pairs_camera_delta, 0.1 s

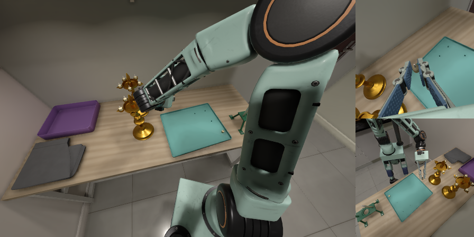R -41 -112 654, 22 -19 96, 96 22 -18, 17. Base. Camera 1503, 0 -62 -78

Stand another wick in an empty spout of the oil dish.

position x=-48 y=+2 z=-23 rotation rx=+0.0 ry=-4.5 rz=-5.3 grip=-3
